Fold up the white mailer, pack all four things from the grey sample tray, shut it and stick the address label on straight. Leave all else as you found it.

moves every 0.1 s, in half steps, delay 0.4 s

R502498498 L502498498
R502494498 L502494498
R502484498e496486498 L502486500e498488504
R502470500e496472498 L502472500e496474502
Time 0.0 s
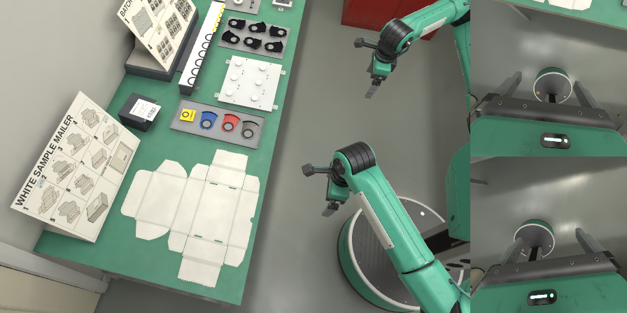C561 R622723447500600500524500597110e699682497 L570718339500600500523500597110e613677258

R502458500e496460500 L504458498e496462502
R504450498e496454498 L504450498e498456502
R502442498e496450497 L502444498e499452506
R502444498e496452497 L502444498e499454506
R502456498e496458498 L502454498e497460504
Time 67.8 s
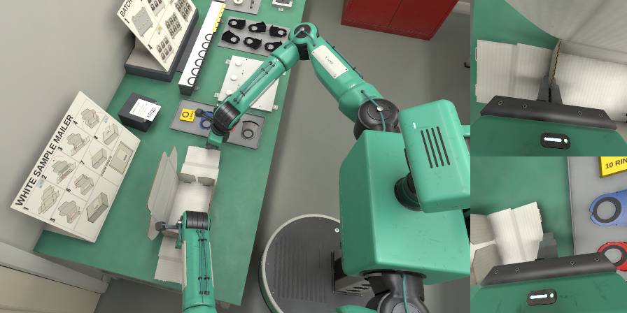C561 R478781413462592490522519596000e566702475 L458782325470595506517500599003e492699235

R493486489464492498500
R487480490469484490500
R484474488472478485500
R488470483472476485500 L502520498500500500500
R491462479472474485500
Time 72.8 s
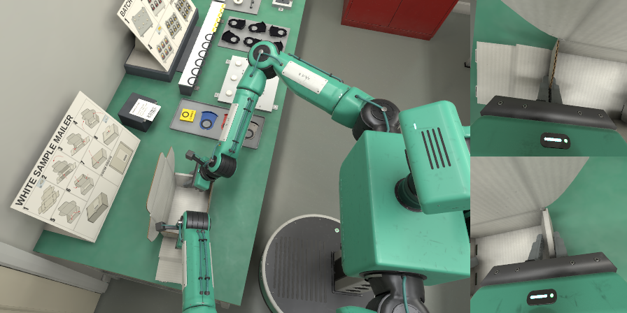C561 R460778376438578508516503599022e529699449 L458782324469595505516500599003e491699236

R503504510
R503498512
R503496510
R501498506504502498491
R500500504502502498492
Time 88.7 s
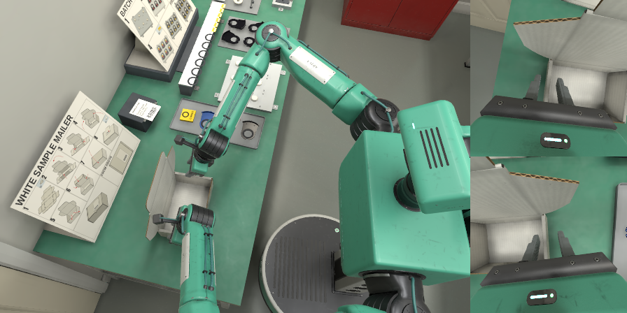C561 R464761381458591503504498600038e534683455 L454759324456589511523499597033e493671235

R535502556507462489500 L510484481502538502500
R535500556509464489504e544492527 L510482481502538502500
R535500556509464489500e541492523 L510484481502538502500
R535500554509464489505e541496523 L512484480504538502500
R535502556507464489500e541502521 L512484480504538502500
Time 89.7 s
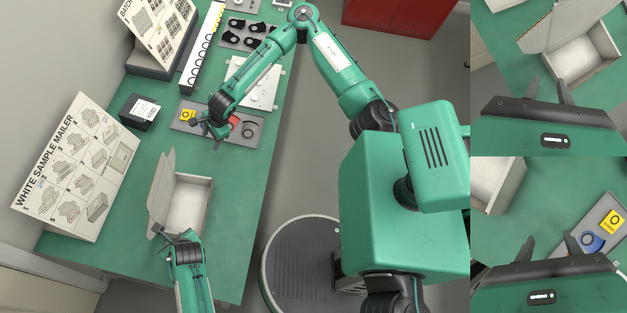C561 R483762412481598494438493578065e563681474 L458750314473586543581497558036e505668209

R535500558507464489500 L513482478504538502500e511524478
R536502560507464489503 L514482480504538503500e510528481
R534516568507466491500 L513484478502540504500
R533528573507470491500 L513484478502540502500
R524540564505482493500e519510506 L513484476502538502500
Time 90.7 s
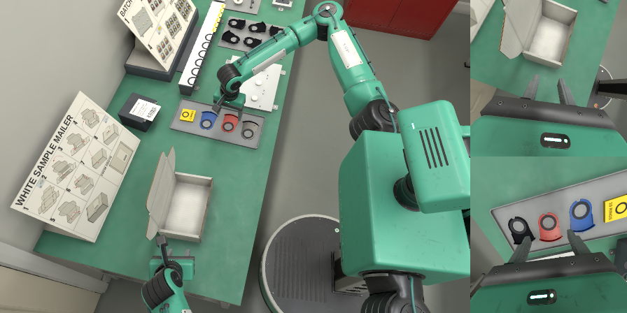C561 R500769444500600499405500532076e581685480 L464742303504583555600500493039e511679196

hold
hold
L502498498
L503498496
hold
hold
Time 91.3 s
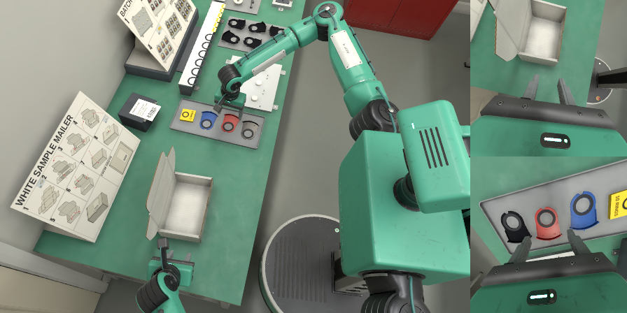C561 R500771445500600500405500531076e581685480 L464741302508583556599500487039e512680195

hold
R504518500500498500500
R504538500500496500500
R504546500500496500500
R502540500
R504532498
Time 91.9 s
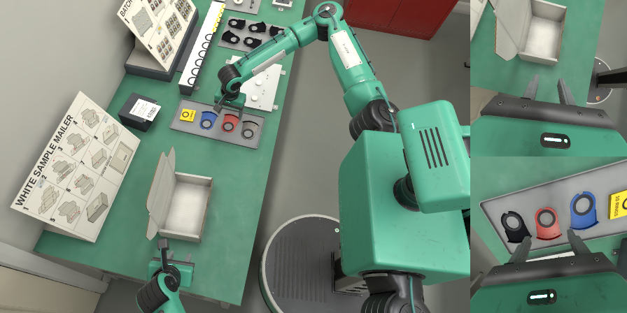C561 R500771445500600500405500531076e580685480 L464741302508583556599500487039e512680195

R504526498
R502514498500498502500
hold
hold
R502498500500500500482
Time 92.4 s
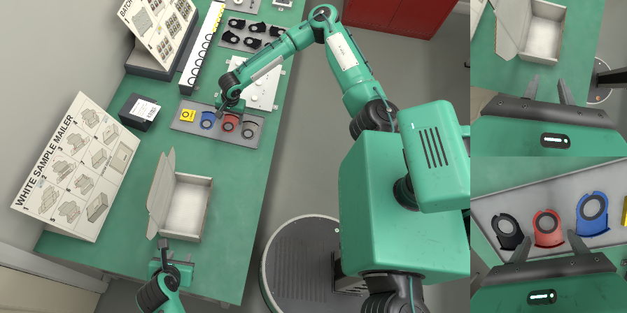C561 R501782445500600500404501529076e578688480 L464741302508583556599500487039e512680195

hold
hold
hold
R502494498
R502476498500500500496
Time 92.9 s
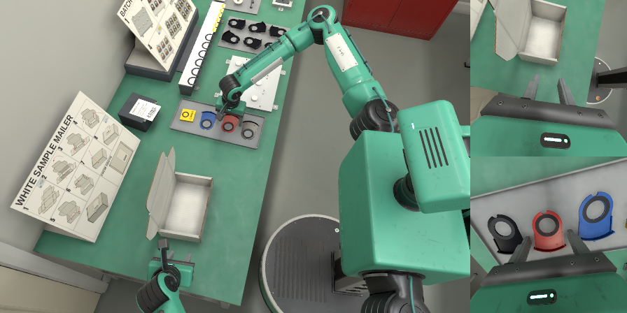C561 R501784445500600500404500528063e578688479 L464741302508583556599500487039e512680195

R502458500e504486500
R502450500
R504454498
R504470498
R502488500
hold
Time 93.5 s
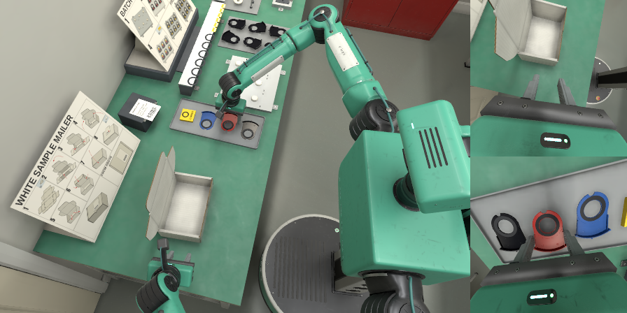C561 R501778446500600500404500528062e580686480 L464741302508583556599500487039e512680195

hold
R488490465500498500500
R473480431500496500500
R463474408500494500500
R460474402500494500500e420480471
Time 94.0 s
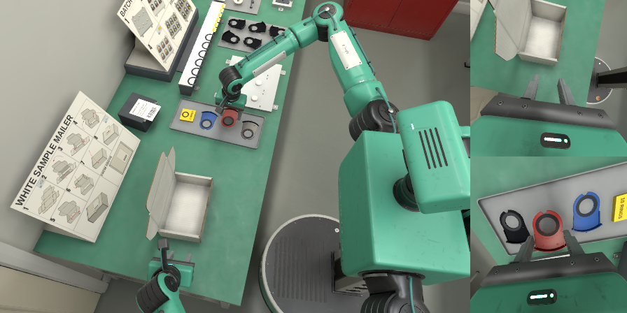C561 R501773445500600500404500528062e581686480 L464741302508583556599500487039e512680195

R462474402500494500500e417478466
R462472402500492500500e415480460
R462472404500492500500e418484458
R462474404498494500500e417480450
R462478404498494502500
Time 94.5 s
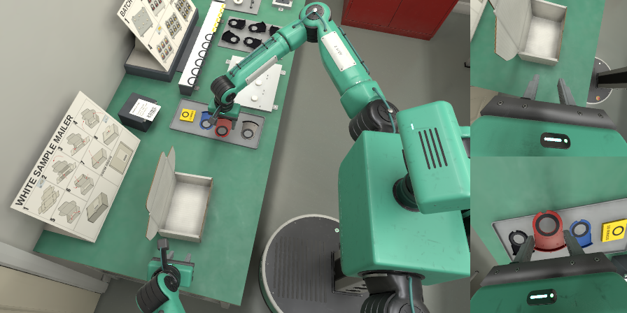C561 R492769427500600500403500524062e563682474 L464741302508583556599500487039e512680195

R464480402500494502500
R468484399
R470488399500498500500e426494434
R471494397e427496428
R473496396e431500426
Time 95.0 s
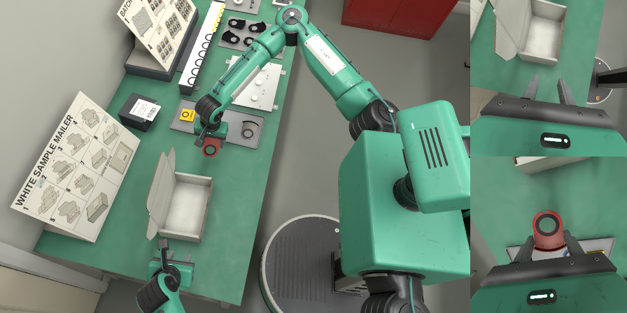C561 R482763402500600500402500518062e543677462 L464742302508583556599500487039e512680195

R475500396e434504421
R476500398e440502421
R476500398e443504416
R476498398
R476504398
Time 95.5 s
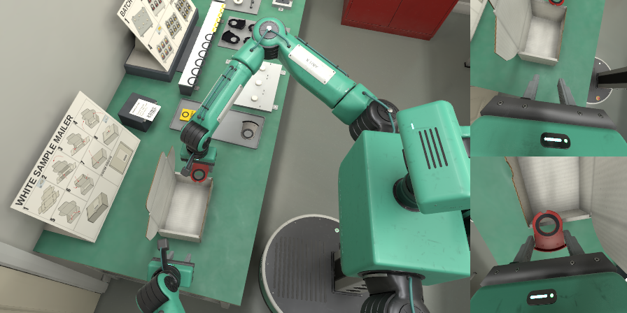C561 R474761378500600500401500517062e528676448 L464741302508583556599500487039e512680195

R476516404
R484548433498500500500e468538433
R492578465e478548454
R499582490e489546477
R502568500
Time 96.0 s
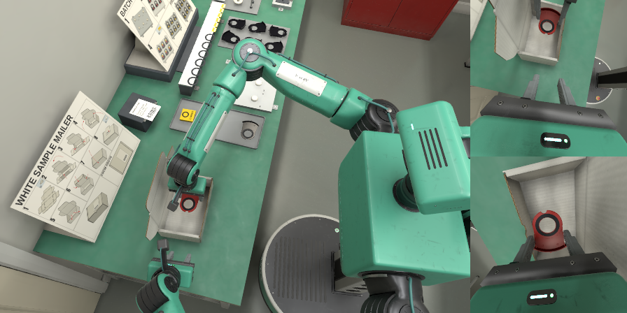C561 R466762351500600500401500517062e513678426 L464741302508583556599500487039e512680195

R502548502
R502534502500500502511
R502518502
R502504502500500500500
hold
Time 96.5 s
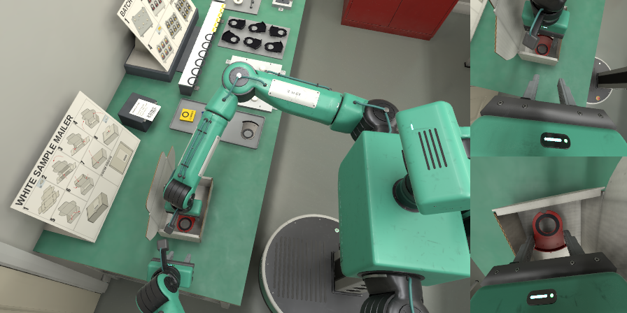C561 R464780342500600500401500517062e508689415 L464741302508583556599500487039e512680195

hold
hold
hold
R502498504
R503498506
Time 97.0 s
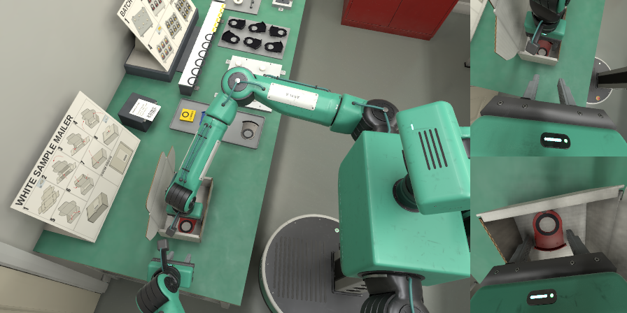C561 R464783341500600500401500516073e508691415 L464741301508583556599500487039e512680195

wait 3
R502462502
R502424504e506460513
R503400512e508444517
R509404525e516444530
R513432559
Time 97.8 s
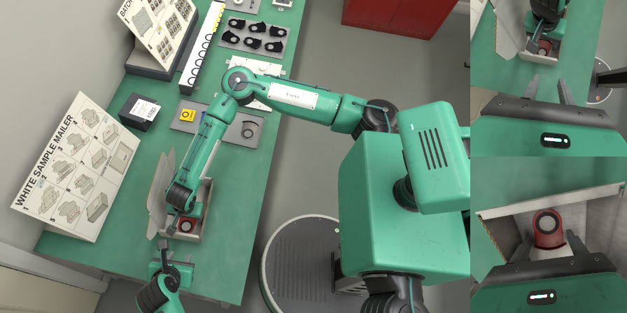C561 R464783342500600500401500516073e508691415 L464741301508583556599500487039e512680195

R515464589500500500503
R519488608
R520494612e548494583
R522498612e552492578
R521498610e556496576
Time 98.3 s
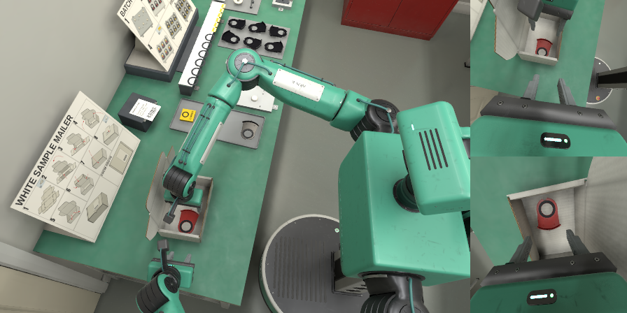C561 R465762347500600500401500516073e512678423 L464741301508583556599500487039e512680195

R521498610e557504572
R519498610e561504569
R519500610e562506565
R519498610500500500503e564508561
R517500611500502500500e561506551
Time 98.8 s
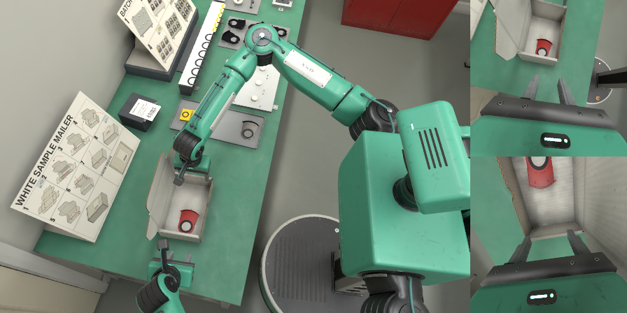C561 R471761379500600499401500516076e529677449 L464741302508583556599500487039e512680195

R513502609502504500500
R509502610502506500500
R507502610500506500500
R507506610500506500500e548510530
R505508610502506500500e543506525
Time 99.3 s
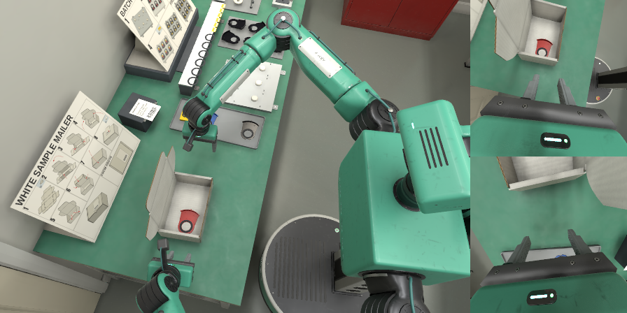C561 R475761404500600499401500517079e543678462 L464741302508583556599500487039e512680195

R505512608502506500500e537508520
R506522598500506500500 L502500498
R506534570
R505542538
R504528514
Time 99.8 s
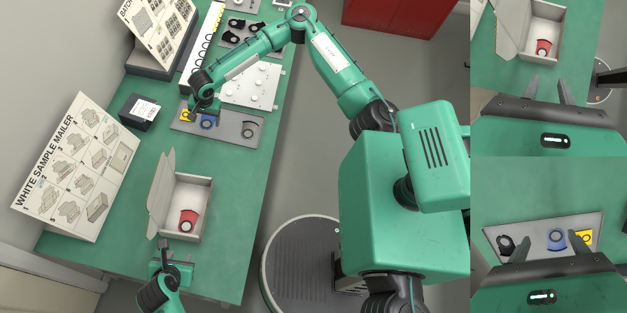C561 R477763436500600499403500522079e560681473 L464741302507583556599500487039e512680195

hold
hold
hold
hold
hold
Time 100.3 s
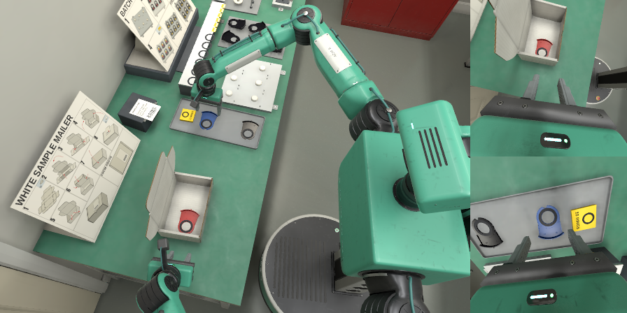C561 R478771449500600499403500524079e563684474 L464741302508583556599500487039e512680195

R502498496
hold
R502498496
hold
hold
hold
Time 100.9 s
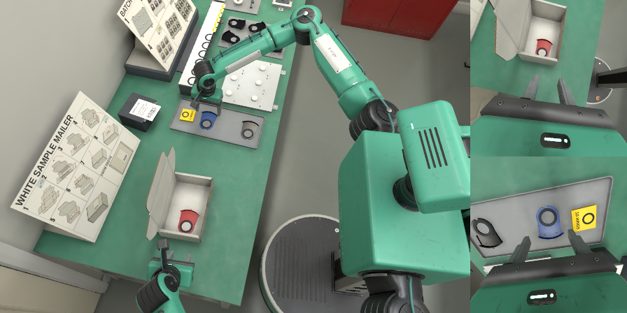C561 R478771449500600499403500524079e563684474 L464741302508583556599500487039e512680195

R500520500500502500500
R500540500500504500500
R500546500
R500538498e483510492
R502532498e483506492
R502526498
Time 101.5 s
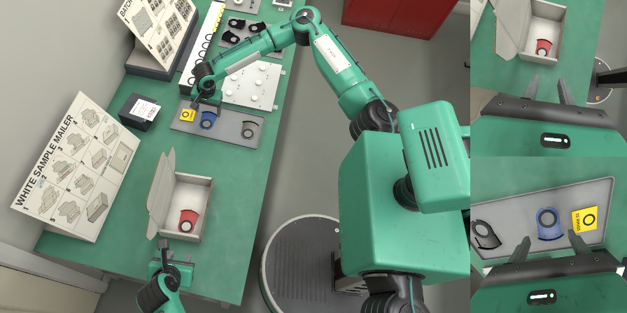C561 R478775449500600499403500526079e561686474 L464741302508583556599500487039e512680195

R502516500
hold
hold
R502498498500502500479
hold
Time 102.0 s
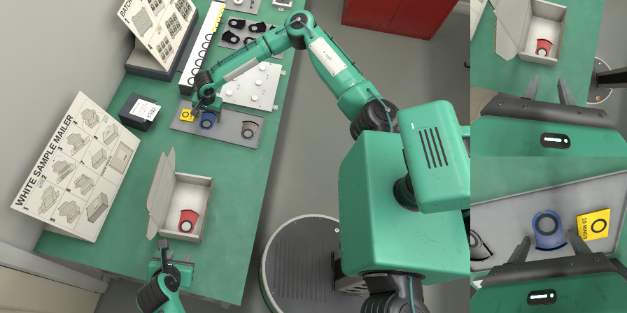C561 R478783449500600499403500526079e559688473 L464741302508583556599500487039e512680195

hold
hold
R504494500
R502478500
R502458500
R502448498
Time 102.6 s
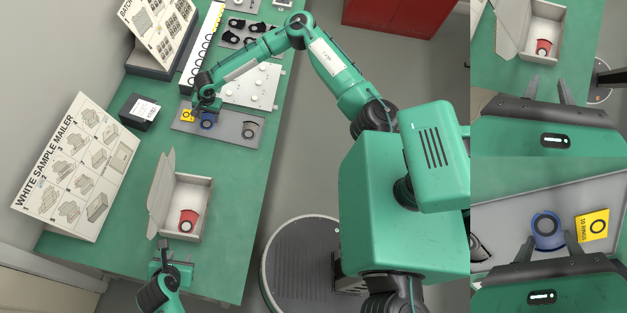C561 R478783449500600499404500527062e559688473 L464741302508583556599500487039e512680195

R502454500
R500470500
hold
hold
R502498498
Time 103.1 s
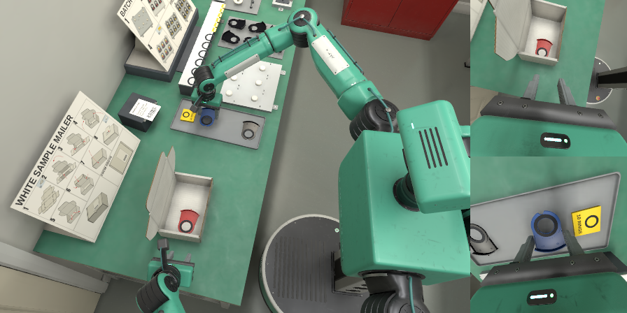C561 R478776449500600499404500527062e561686473 L464741302508583556599500487039e512680195

R503496492
R501486462502496500500
R500476430502494500500e472484485
R497470408500494500500e463482480
R498468400500494500500e459482477
R497468396500492500500e452484472
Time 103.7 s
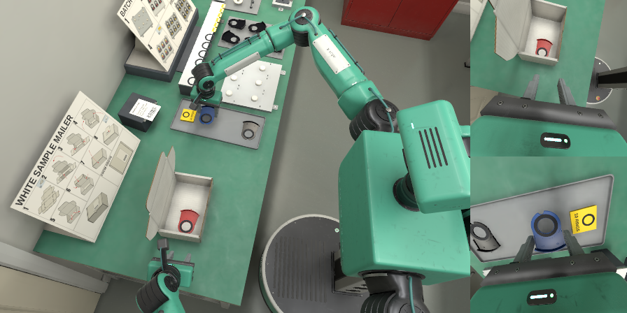C561 R478773448500600499404500527062e561685473 L464741302508583556599500487039e512680195

R498468398498492500500e452484470
R498472398498494500500e450486466
R495474396500494500500e445486460
R493478394e440488455
R489484395500496500500e437490449
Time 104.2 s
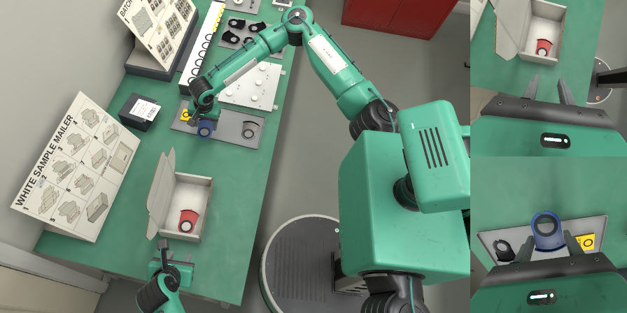C561 R476766423500600500402500520062e551680468 L464741302508583556599500487039e512680195

R487492395e435498443
R485498397e436498439
R483500397e435502433
R483500395e437504429
R483506397e441506427
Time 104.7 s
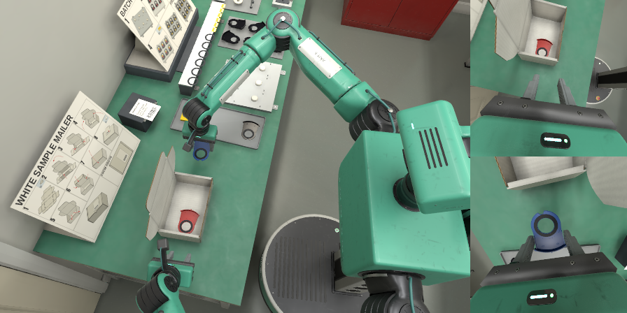C561 R474761397500600500401500516062e536677456 L464741302508583556599500487039e512680195

R484518405e447516430
R490550433e459532445
R496578464e471546461
R501582490e483544478
R502566500
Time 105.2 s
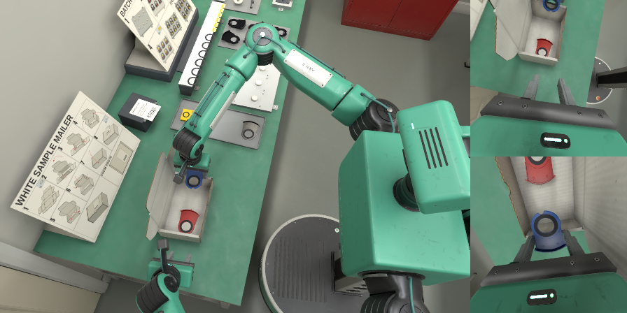C561 R469762372500600500401500516062e523677442 L464741302508583556599500487039e512680195

R502548502
R502534502498500500511
R502516502
R502504502
hold
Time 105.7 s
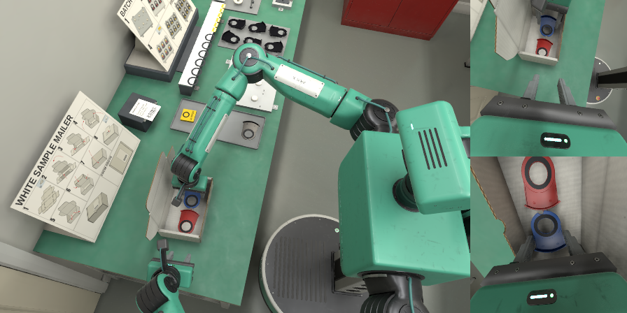C561 R467778363500600500401500516062e516686433 L464741302508583556599500487039e512680195

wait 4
R502498504
hold
hold
hold
R502464500
R504428502e505458505
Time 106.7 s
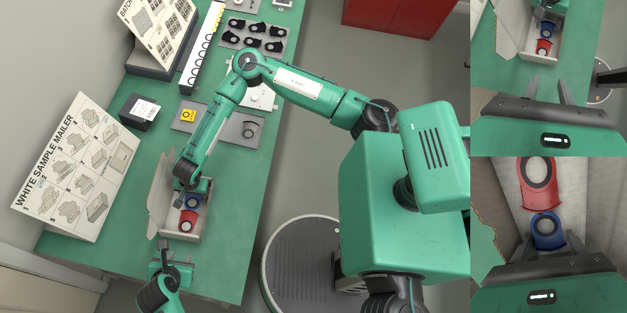C561 R467783363500600499401500516073e516689433 L464741301508583556599500487039e512680195

R507402507e512446515
R514404516e519452524
R531432543500502500500e534468546
R549464571500504500500e548482565
R561488587500504500500e559488573
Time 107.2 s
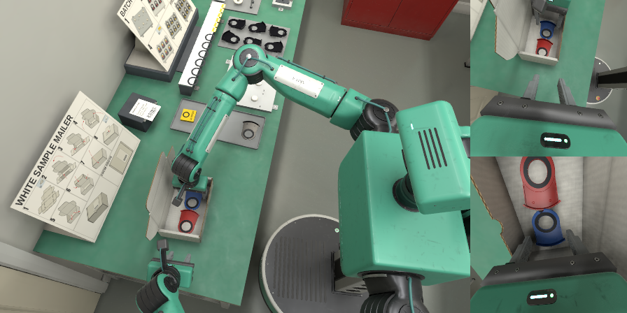C561 R467774363500600499401500516073e518682435 L464741302508583556599500487039e512680195

R563498589500504500500e565496575
R563502587502504500500
R563502587502504500500
R563500587500504500500
R563500589500504500500e586506564
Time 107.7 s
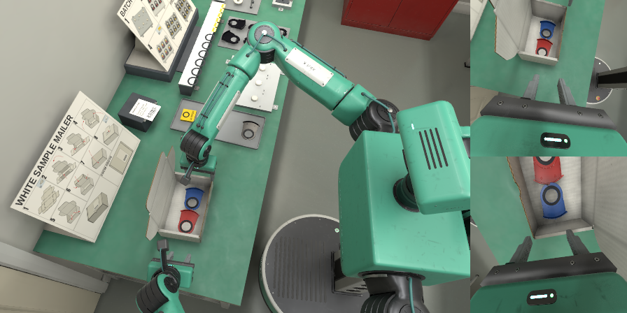C561 R478762378500600499402500519073e532676452 L464742302508583556599500487039e512680195

R563500589500504500500e590506558
R565502587e595510555
R563502585502504498500
R563502587502504498500
R563500587500504500500
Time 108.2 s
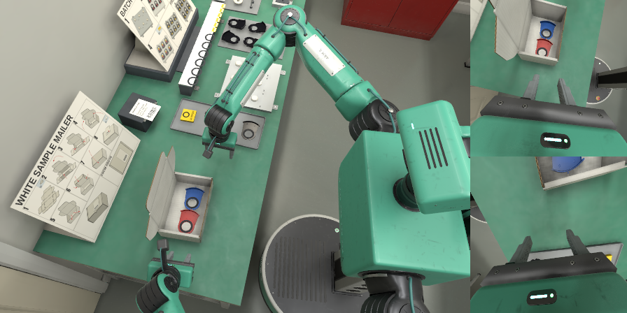C561 R494762400499600499402499522073e554677469 L464741302508583556599500487039e512680195

R563502587500504500500
R561510585502504500500
R554520578502504500500
R535534556
R516538530
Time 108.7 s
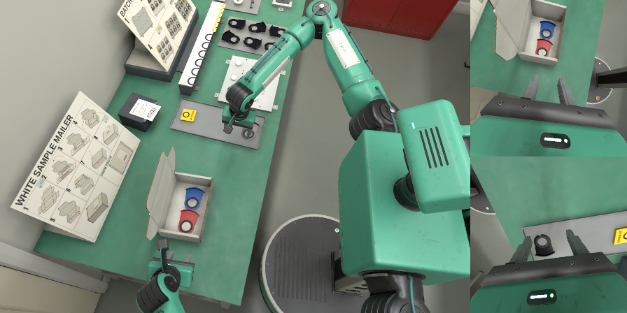C561 R511763423500600499403500525073e584684481 L464741302508583556599500487039e512680195

R505526511
hold
R502498498
R502498498
R502502498
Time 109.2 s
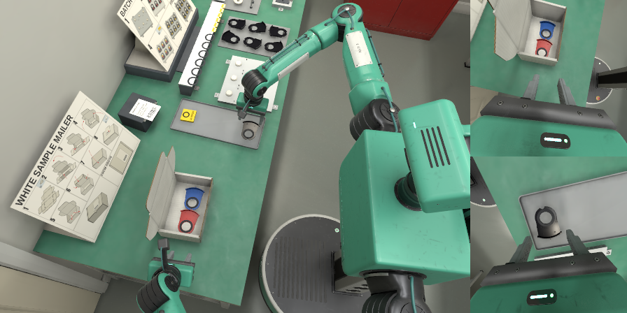C561 R520770437500600499404500527073e597688483 L464741302507583556599500487039e512680195

R502520498500494500500
R502538496500490500500
R502544496500490500500
R502538498500492500500
R502532500
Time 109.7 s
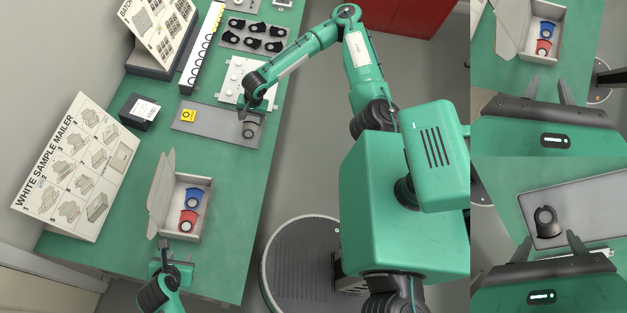C561 R520771438500600500404500527073e597689483 L464741302508583556599500487039e512680195

R502526498
R502514498
R502504498
hold
R502498500500500500485
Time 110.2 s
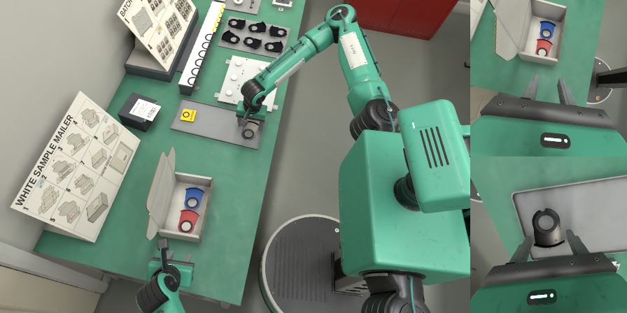C561 R520782438500600500402500520073e593690482 L464741302508583556599500487039e512680195

hold
hold
hold
R502494500
R504478500
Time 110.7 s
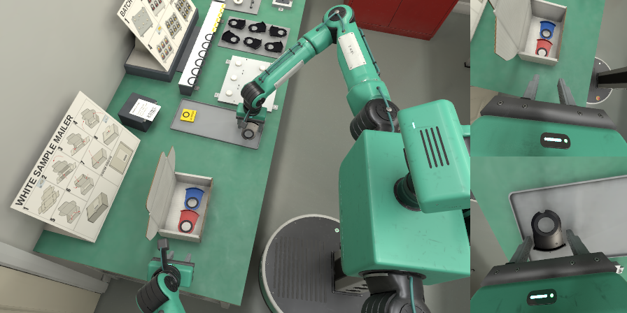C561 R520784437500600499402500520063e592690482 L464741302508583556599500487039e512680195

R504458498
R504450498
R504454498
R504472500
R502488498
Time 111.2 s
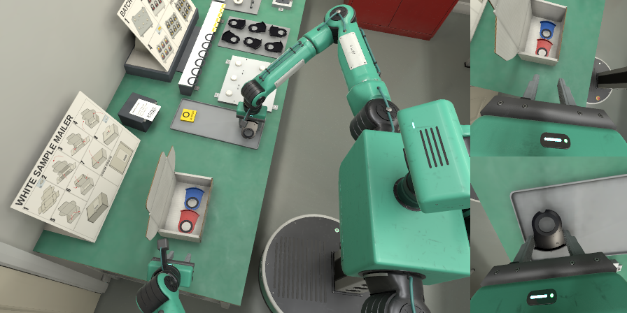C561 R521780438500600499402500520062e595690482 L464741302508583556599500487039e512680195

hold
hold
R502498500
hold
R488494485
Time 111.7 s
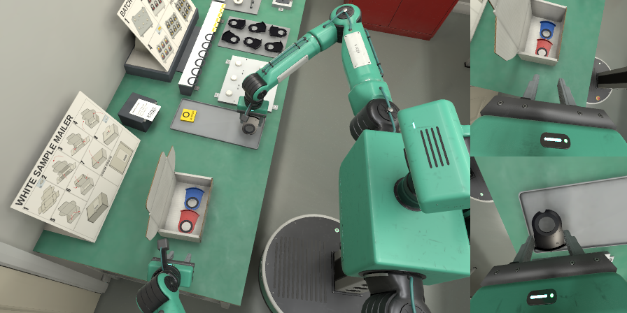C561 R521773437500600499402500520062e597689483 L464741302508583556599500487039e512680195

R463486458
R440478437500498500500
R429476428
R427476426500498500500
R428476424500498502500
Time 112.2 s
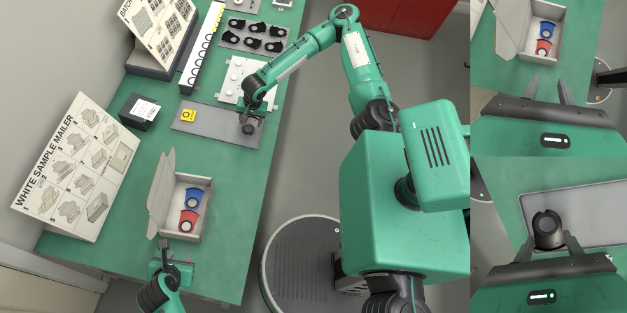C561 R519773436500600499402500520062e596689482 L465741302507583556599500487039e512680195

R430474424500498502500
R431474426500498500500e397482452
R430476424500498500500e401478448
R430478422
R436478417500498502500
